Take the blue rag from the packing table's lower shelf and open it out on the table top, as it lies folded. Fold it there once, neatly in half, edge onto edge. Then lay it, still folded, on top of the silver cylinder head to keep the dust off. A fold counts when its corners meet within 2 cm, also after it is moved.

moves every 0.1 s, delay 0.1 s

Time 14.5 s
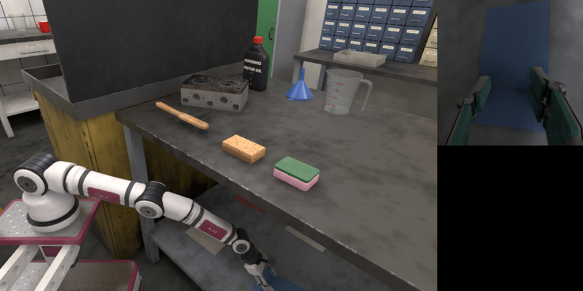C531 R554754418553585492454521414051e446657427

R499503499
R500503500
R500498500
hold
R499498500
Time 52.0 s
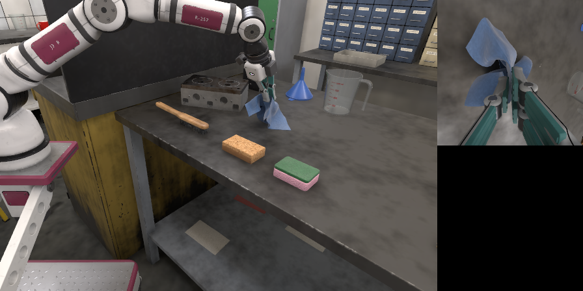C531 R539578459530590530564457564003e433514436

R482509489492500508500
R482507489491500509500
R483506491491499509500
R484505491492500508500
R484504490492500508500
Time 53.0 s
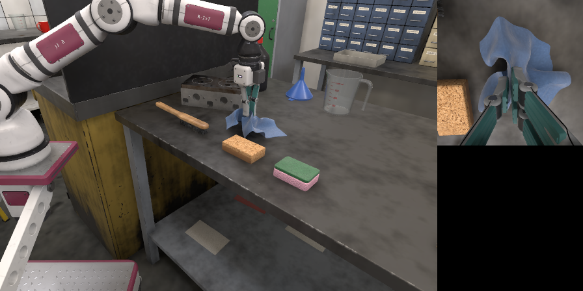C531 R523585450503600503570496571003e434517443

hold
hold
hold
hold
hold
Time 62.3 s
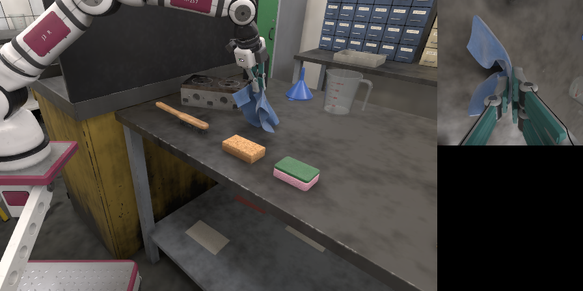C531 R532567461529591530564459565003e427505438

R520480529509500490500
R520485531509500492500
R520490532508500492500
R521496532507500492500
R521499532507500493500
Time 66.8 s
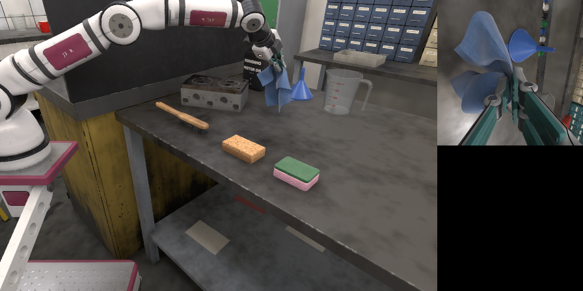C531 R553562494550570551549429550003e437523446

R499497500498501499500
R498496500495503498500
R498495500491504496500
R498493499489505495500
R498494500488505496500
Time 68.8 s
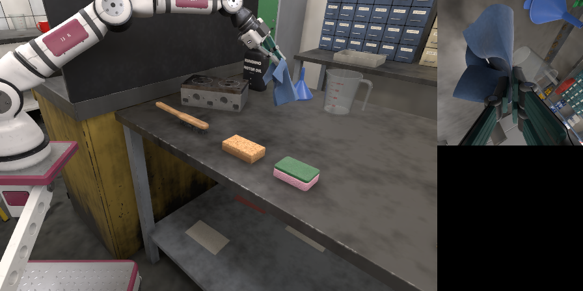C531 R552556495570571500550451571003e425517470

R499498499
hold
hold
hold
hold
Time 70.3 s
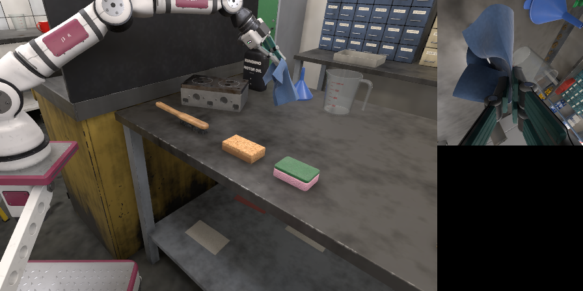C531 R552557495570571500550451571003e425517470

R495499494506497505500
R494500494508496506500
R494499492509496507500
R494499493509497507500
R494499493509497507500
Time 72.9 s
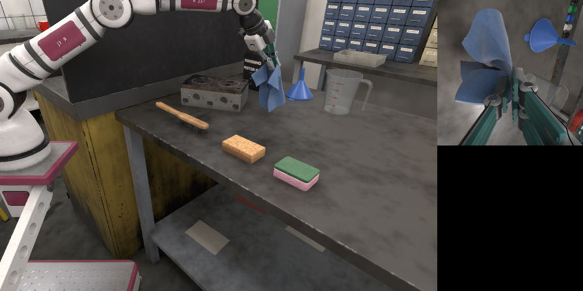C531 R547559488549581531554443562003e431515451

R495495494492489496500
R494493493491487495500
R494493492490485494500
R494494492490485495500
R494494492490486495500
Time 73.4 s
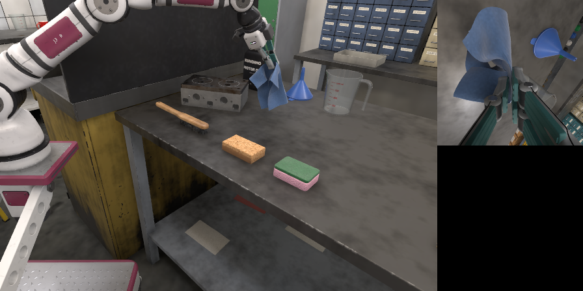C531 R545557485549582530532451581003e429511450

R494494491490486495500
R494495491490485495500
R494495492490485495500
R494496492490485495500
R494495491490485495500
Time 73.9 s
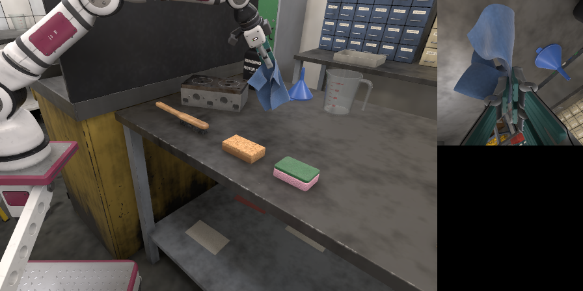C531 R542555481549583528503467594003e426506447

R494495490490485495500
R494496491490485495500
R494496490491485495500
R494497490491485496500
R494497490491485496500
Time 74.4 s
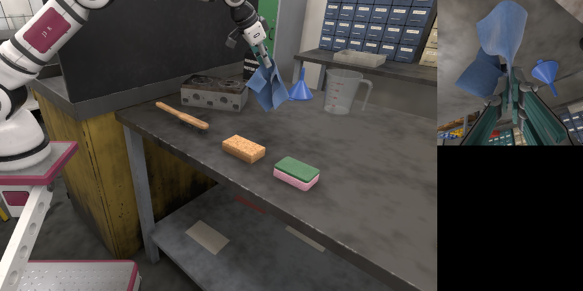C531 R539554476549583526473485595003e423502443

R494497491490485495500
R494496489490485495500
R494497491491485495500
R494497491491485495500
R494497491490486495500
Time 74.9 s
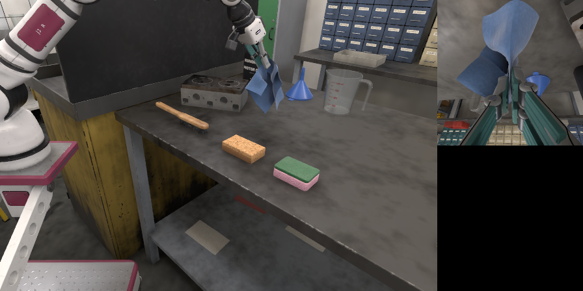C531 R537554471549583526446506584003e421498439

R494497491490486494500
R494497491490485493500
R494498491490486494500
R495498492490486494500
R495497492490486493500
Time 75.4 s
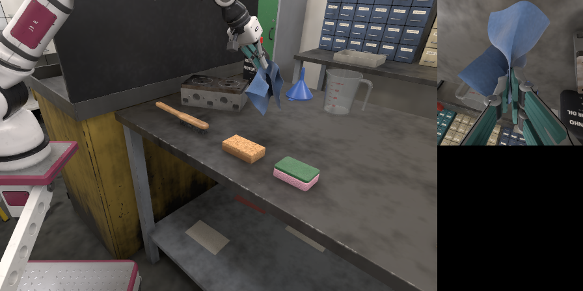C531 R534554467552582524428528563003e417494435

R494497491490487492500
R494497493490487492500
R495498492490487493500
R495498493489486493500
R494498493489487493500
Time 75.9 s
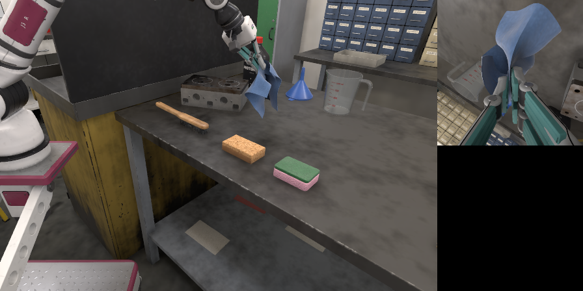C531 R532553463557579522420548536003e413490431

R494498494488487493500
R494498493488487493500
R495498493488488494500
R495498494488488494500
R495498494487488494500
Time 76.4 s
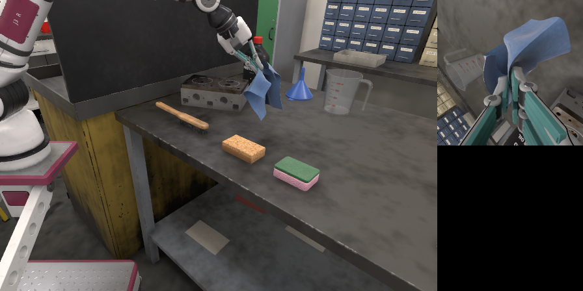C531 R529554460562576519422563504003e408487429

R495497494487489493500
R494498495487489494500
R494498494486489494500
R495498495486489494500
R495499496486489494500
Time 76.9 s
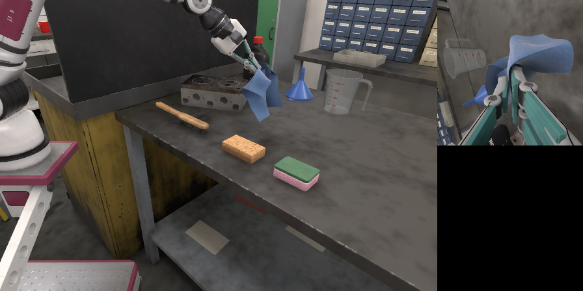C531 R527553457568572514433568470003e404484428

R495499495486489495500
R495498495486490495500
R496498495487490494500
R495498495488490495500
R496498495490492496500
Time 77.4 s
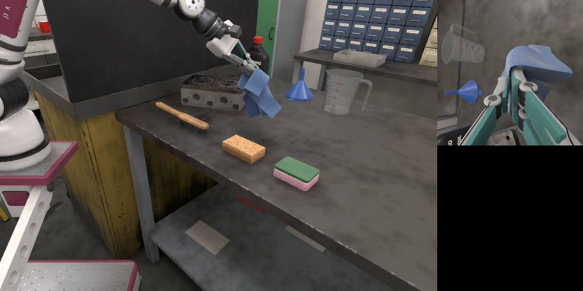C531 R525554455573568510449563441003e401482429

R497498497493494497500
R498499498496497498500
hold
hold
hold
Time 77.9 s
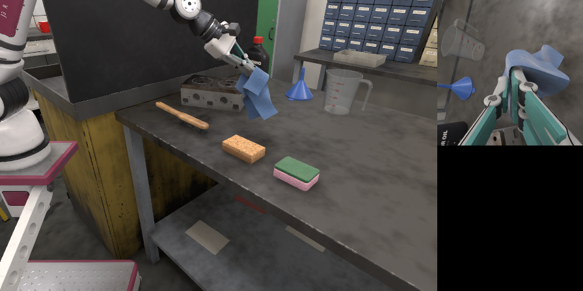C531 R524554454574566510456559432003e399481429

hold
hold
hold
hold
hold
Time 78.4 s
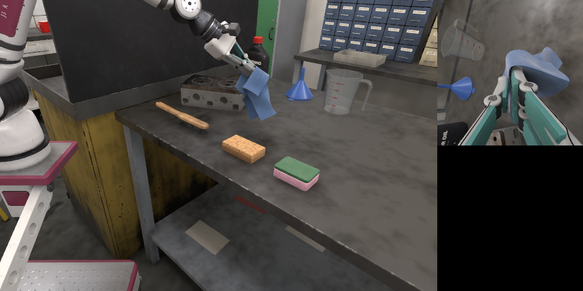C531 R524554454574566509456559432003e399481429

hold
hold
hold
hold
hold
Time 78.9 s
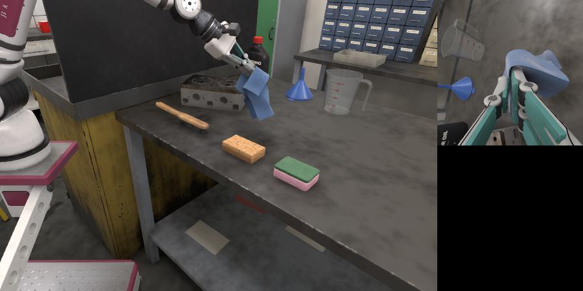C531 R524554454574566509456559432003e399481429

hold
hold
hold
hold
R499498497502499504500
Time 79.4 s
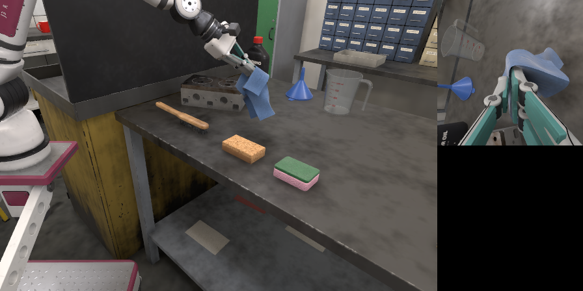C531 R524554454574566509456559432003e399481429

R498499496505497508500
R498499493508496512500
R498498494509495514500
R498498493510495515500
R497499494511495515500
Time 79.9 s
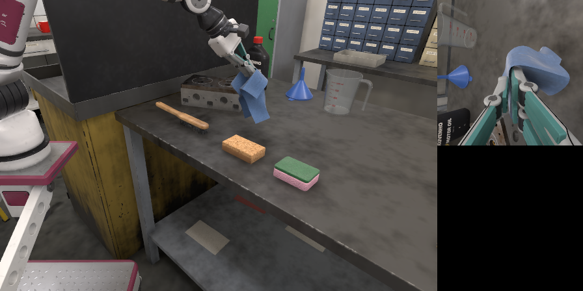C531 R523554452559578522449557436003e404485417

R497499494511495515500
R497499493510494515500
R498499493510494515500
R498499493510495516500
R497499494510495516500
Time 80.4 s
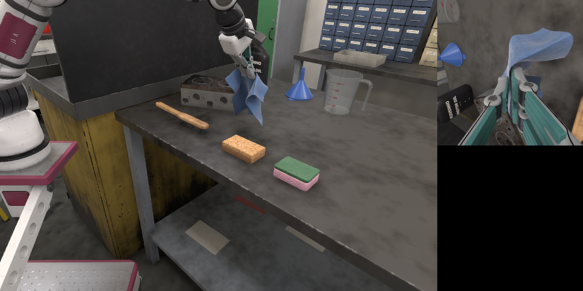C531 R522554448532585542439553441003e415496406

R497499494510495515500
R497499494510495515500
R496499494509495514500
R491501492504497507500
R486502490497500498500
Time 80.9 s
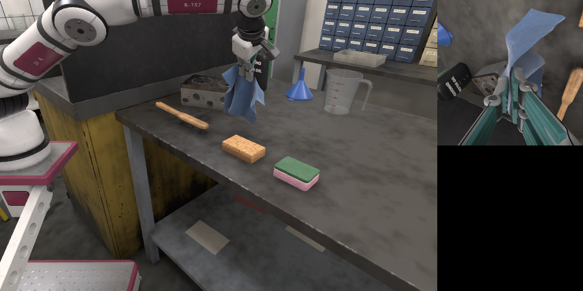C531 R521555445505581558431545443003e430514405

R483500490492503492500
R484501490491504489500e463462488
R486502491491504490500e467469492
R488501493493503492500e475477498
R493499497e487488501
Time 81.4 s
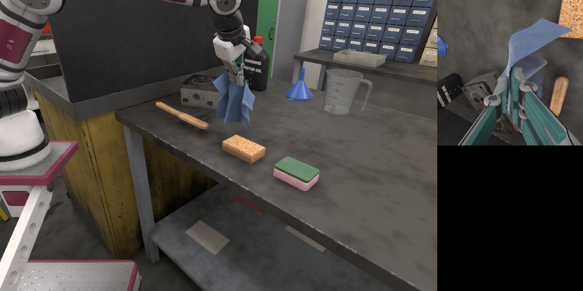C531 R513557440521587546435547441003e416499399

hold
hold
hold
hold
hold
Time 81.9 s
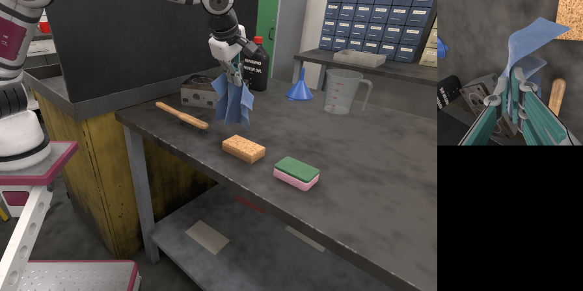C531 R512557440523587544435547440003e412496399

hold
hold
hold
hold
hold
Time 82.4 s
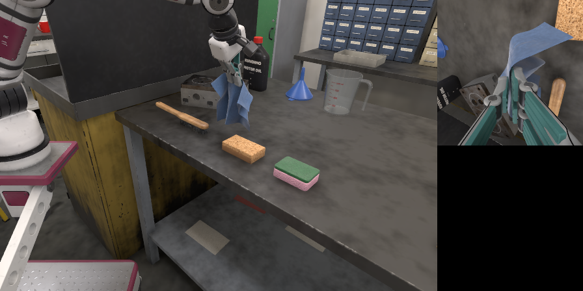C531 R512557440522587544435547440003e412496399

hold
hold
hold
hold
hold
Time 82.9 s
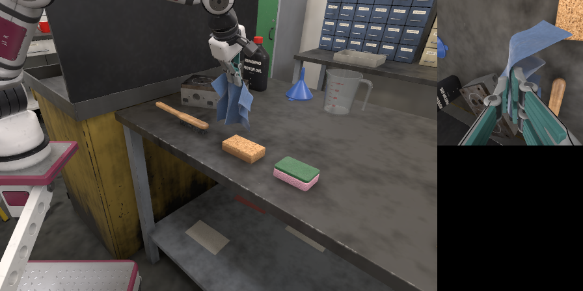C531 R512557440522587544435547440003e412496399

hold
hold
hold
R503504503499500499500
R507509508498500499500
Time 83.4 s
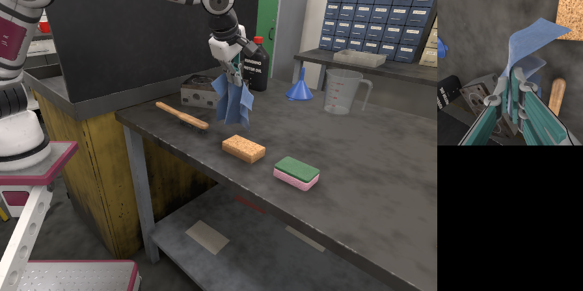C531 R512557440523587544435547440003e412496399

R511513513497500499500
R515514515496501499500
R517512518495501500500
R518509519495501500500
R519507519495501500500
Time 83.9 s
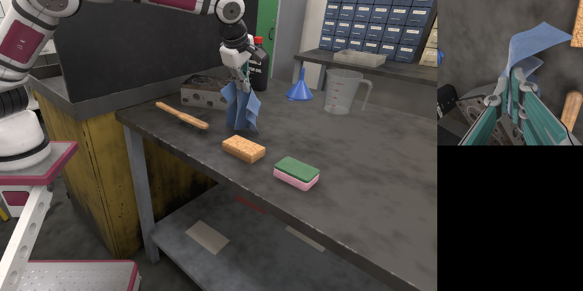C531 R520564449523590538435543437003e420500405

R519508519494501500500
R518509520494500500500
R518510518495500500500
R518512517495501500500
R517513518495501499500
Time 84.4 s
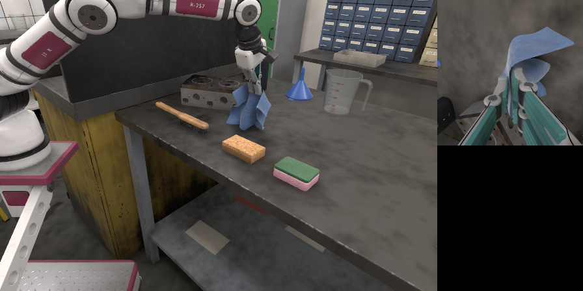C531 R531570459523593528434536434003e431510419

R517513517
R517514516
R517516516501500498500
R516516516502500496500
R517515515504501495500
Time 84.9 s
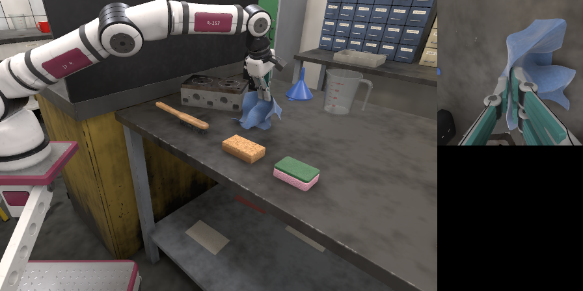C531 R541579469525593526435536433003e440525431

R517514516506500494500
R514511514506500494500
R510507511505500495500
R505502506503500497500
R501500501
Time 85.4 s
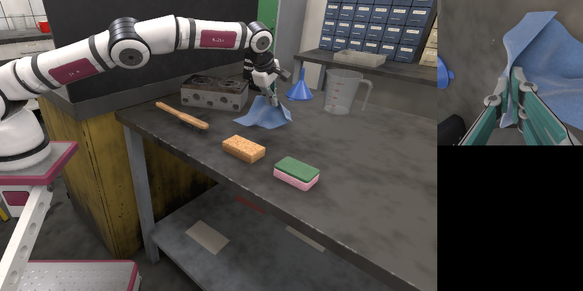C531 R548587477533588534438547437003e443533434

hold
hold
hold
hold
hold
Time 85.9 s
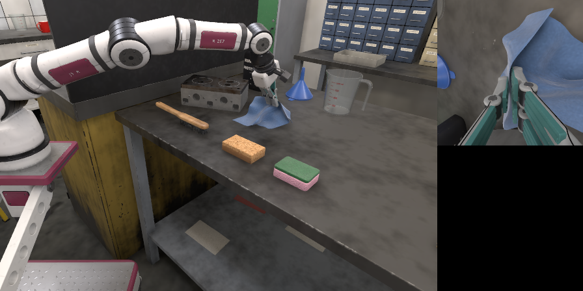C531 R549587477534588534439548437003e443533434

hold
hold
hold
hold
hold
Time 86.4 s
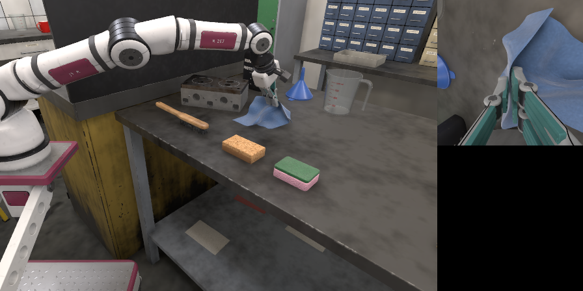C531 R549587477534588534439548437003e443533434

R496490495
R491481491500500501500
R487471486499500502500
R484467484499500503500
R482464482
R481465481501499502500
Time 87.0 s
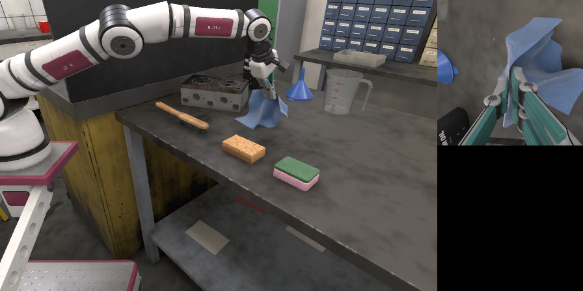C531 R544577472531589533437546437003e440525430

R479467480502499503500
R479469478502499503500
R478471477503499502500
R477473476504499502500
R475475475504499503500
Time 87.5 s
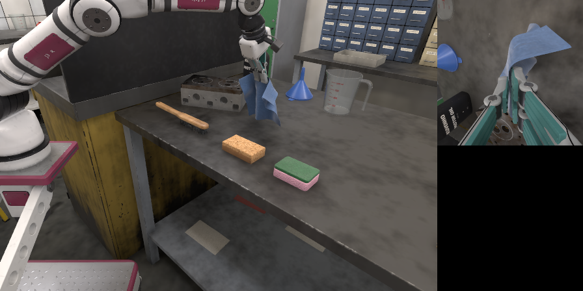C531 R533560460528589536436545437003e431510419

R474478474504499503500
R472484472
R471490470502499501500e474481474
R470494470e474482475
R471497469e474483479
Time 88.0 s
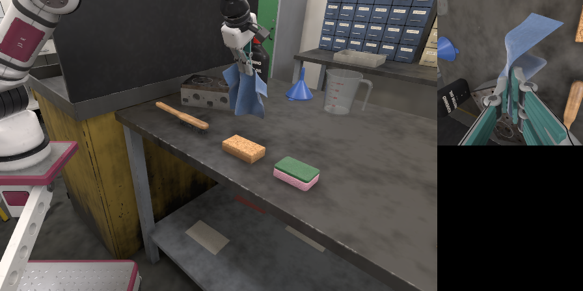C531 R519551446524588542436547439003e418498405

R471498471500499501500e474485482
R471499470
R470500470
R471502469501500501500
R474506472
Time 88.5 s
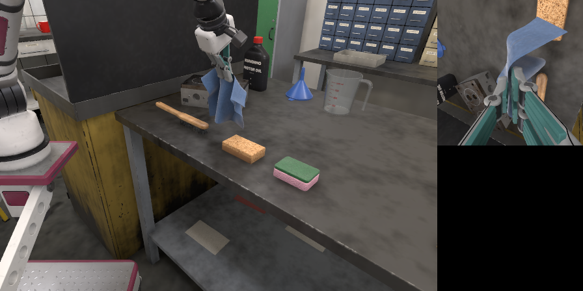C531 R503551429523588542436546439003e402489395

R478509477
R483510484
R488508488
R494503493
R498500497
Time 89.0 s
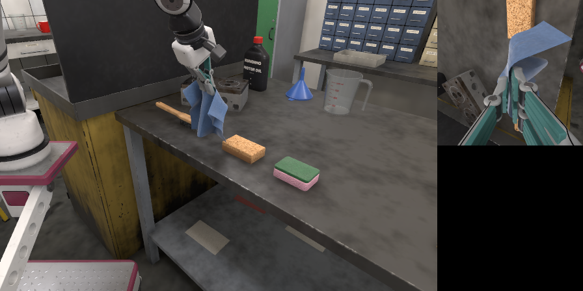C531 R493556418523587543435547440003e393486391

R499499499499500501500
hold
hold
hold
hold
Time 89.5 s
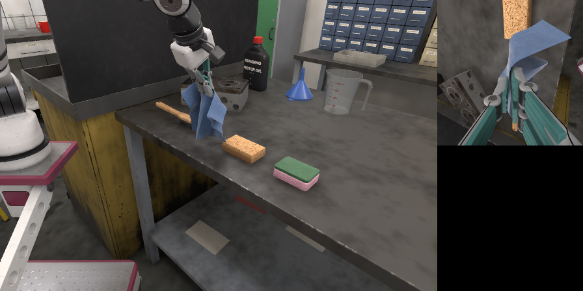C531 R492556418522588542435545439003e393486391

hold
hold
hold
hold
hold
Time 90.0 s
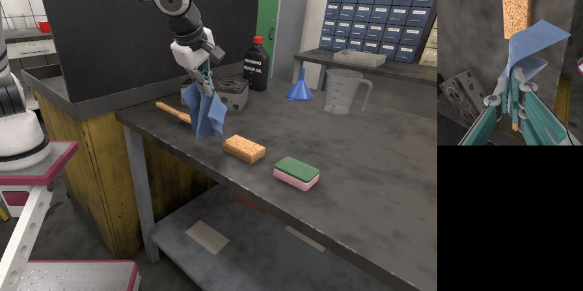C531 R492556418522588542435545439003e393486391

hold
hold
hold
hold
hold
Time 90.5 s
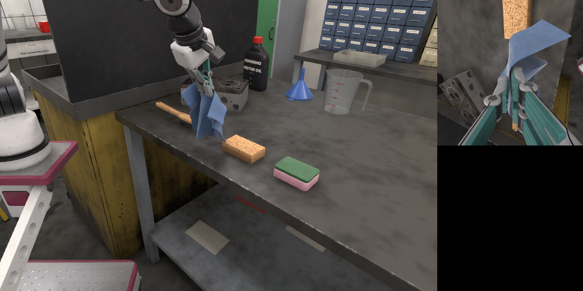C531 R492556418522588542435545439003e393486391

hold
hold
hold
R499499498
R498500492
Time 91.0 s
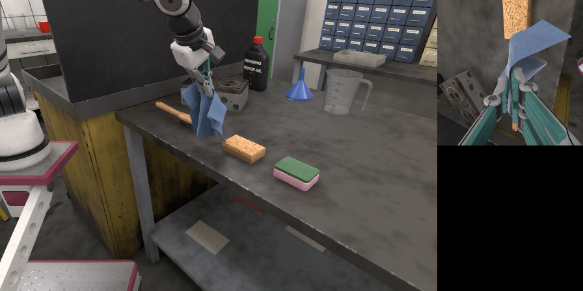C531 R492556418522588542435545439003e393486391

R497503486501500500500
R500507484
R505510488
R512509501
R518507513
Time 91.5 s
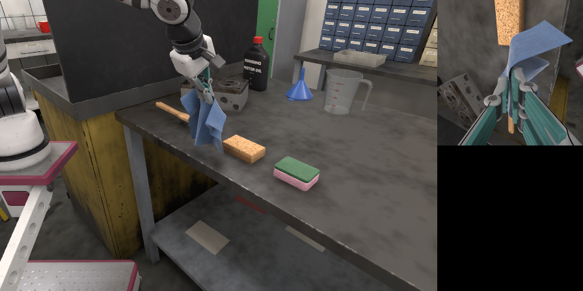C531 R493560412522588543435546440003e394488387

R521504520
R521502520500500499500
R520501521499500498500
R520503521
R520503522
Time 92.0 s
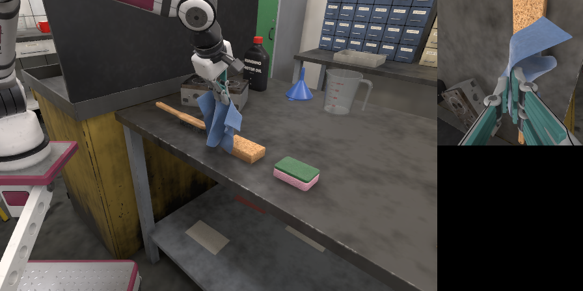C531 R504563422522588543435546439003e404493390

R519505521499501500500
R518506521498501499500
R518507521497500499500
R517507522497500500500
R516509522496501500500
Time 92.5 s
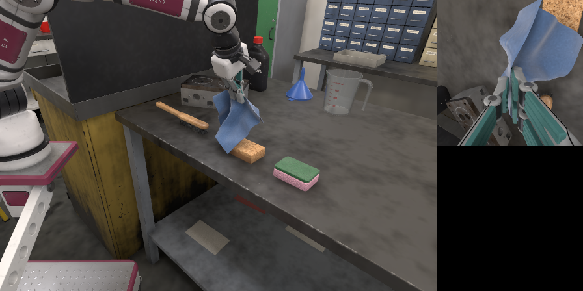C531 R515567434523589540436544438003e415499398

R516510521496501500500
R516510521496501500500
R515509522495501500500
R515509522495500500500
R516509522495500500500
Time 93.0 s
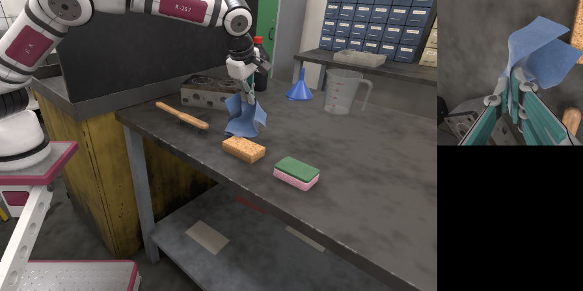C531 R524573446522592532434539435003e425505409

R516509522496501500500
R516508523496501500500
R516508522497500500500
R516509522498500499500
R516508521499501498500
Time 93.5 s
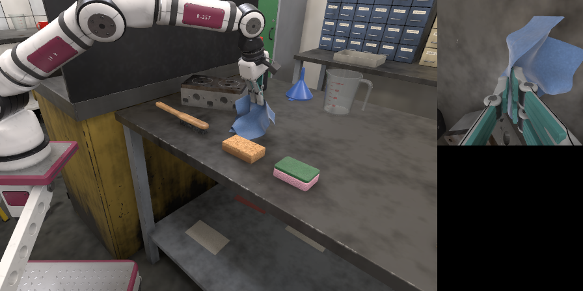C531 R533579459522594525434533433003e435516423

R517508521501500497500
R518508521503500496500
R518508521505500495500
R518507521506500494500
R516505516506501493500
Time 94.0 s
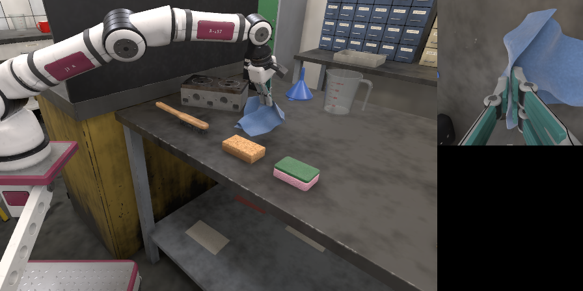C531 R543584471527592528435538434003e442530433

R513504513506500494500
R507501506
hold
R499496499501500499500
hold
